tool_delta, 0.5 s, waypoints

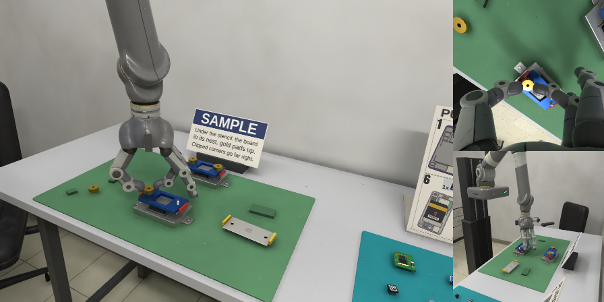R -155 378 618, 0 100 0, 96 0 28, 17, tips 0 -22 158, 30 97 175, 0 18 160, -30 96 175. Camera 1254, 2 41 91, 100 -6 0

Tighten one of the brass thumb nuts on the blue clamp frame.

R500500500500500450505t500497500i500516491m500503500r500516491
